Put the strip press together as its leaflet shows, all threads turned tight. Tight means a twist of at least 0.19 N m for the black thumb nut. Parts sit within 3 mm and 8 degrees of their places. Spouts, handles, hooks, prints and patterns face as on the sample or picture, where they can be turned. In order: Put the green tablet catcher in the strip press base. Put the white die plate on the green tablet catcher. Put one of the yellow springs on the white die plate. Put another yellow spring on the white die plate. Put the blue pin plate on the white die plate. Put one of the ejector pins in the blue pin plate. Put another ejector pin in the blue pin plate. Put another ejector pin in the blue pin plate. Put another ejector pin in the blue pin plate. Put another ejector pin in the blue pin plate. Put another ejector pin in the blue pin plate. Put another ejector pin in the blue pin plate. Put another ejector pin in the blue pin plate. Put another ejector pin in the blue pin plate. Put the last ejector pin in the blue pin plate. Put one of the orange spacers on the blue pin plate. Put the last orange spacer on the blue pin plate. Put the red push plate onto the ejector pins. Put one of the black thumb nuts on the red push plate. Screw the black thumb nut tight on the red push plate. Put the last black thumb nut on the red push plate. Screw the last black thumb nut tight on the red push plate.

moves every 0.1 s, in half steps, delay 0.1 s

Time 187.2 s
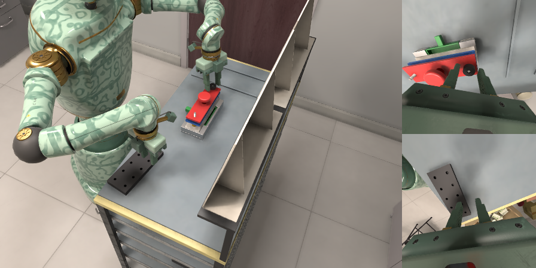C551 R469713398500600500577500437030e401671376 L519714483506599490576502565041e514672559

L497496502513500511500
L498498501507500507500
hold
hold
hold
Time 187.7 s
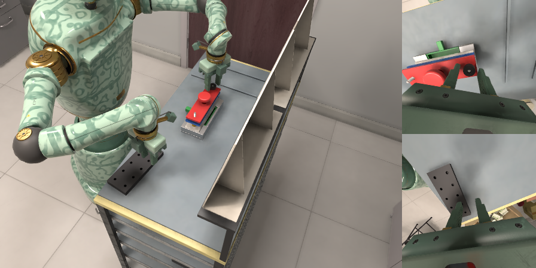C551 R469713398500600500577500437030e401671376 L518714483499600498576502565041e514670555

hold
L500506500
L501510502502500499479
L501508502
hold
hold
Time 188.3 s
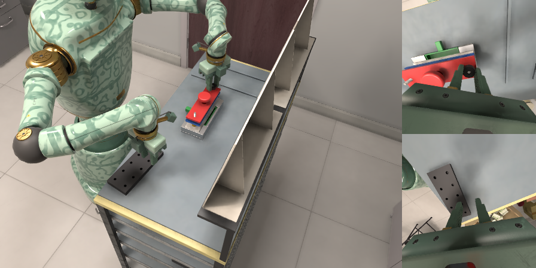C551 R469713398500600500577500437030e401671376 L518715483499600499576502565025e514671555

hold
L500500500500500500494
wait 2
L500500500500524500500
L500500500499552498500
L500502500499580498500e499534496
L498502501500602500500
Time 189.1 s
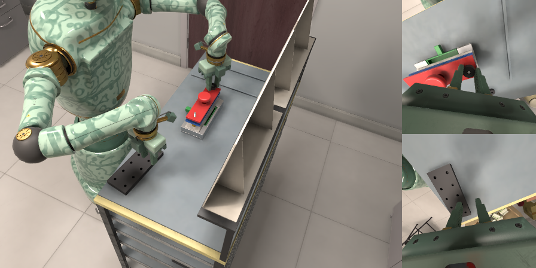C551 R469713398500600500577500437030e401670376 L519715483499600499590501543025e514674555

L498502501498612501500
L497502500498614501500e497542490
L497502500498614501500
L497502500498614501500e498522494
L497502500498614501500e500504500
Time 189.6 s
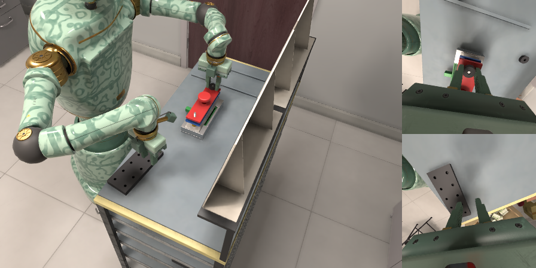C551 R469713398500600500577500437030e401671376 L519715483499600499583500444025e513683552

L497502500498612501500e498502501
L497502500498612501500e498504501
L497502500498614501500e500506500
L497502500498614501500e501506502
L497502500498614501500e500504503
